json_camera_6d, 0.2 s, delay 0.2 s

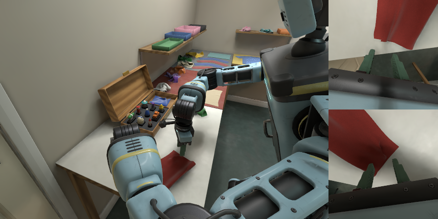R 74 174 716, -2 84 54, -14 -54 83, 43. L -111 253 571, -3 84 54, 73 39 -57, 40. Base. Camera 1374, 3 -84 -55
{"right": {"position": [0.074, 0.174, 0.716], "rotation": [-0.990, 0.061, -0.127, -0.139, -0.539, 0.831], "gripper": 0.043}, "left": {"position": [-0.111, 0.253, 0.571], "rotation": [0.687, -0.377, 0.621, 0.726, 0.388, -0.568], "gripper": 0.040}, "base": [0.000, 0.000, 0.000]}

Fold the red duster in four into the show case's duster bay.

{"right": {"position": [0.080, 0.184, 0.708], "rotation": [-0.987, -0.101, 0.124, 0.159, -0.531, 0.832], "gripper": 0.043}, "left": {"position": [-0.111, 0.253, 0.572], "rotation": [0.687, -0.377, 0.621, 0.726, 0.389, -0.567], "gripper": 0.040}, "base": [0.000, 0.000, 0.000]}
